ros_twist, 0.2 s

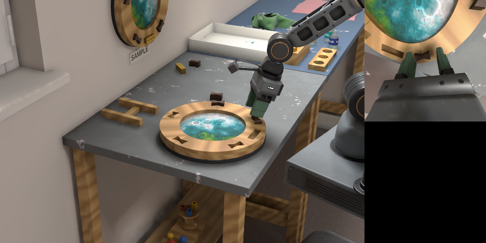R 298 189 75, 21 23 -95, 75 -66 0, 48. Base. Camera -475 1318 749, 60 -64 -47, -73 -68 -1

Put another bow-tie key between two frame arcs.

twist: {linear: {x: 0.123, y: -0.170, z: 0.027}, angular: {x: 0.01, y: 0.00, z: -0.68}}
gripper: {position: 0.052}
cmd_vel: {linear: {x: 0.000, y: 0.000}, angular: {z: 0.00}}
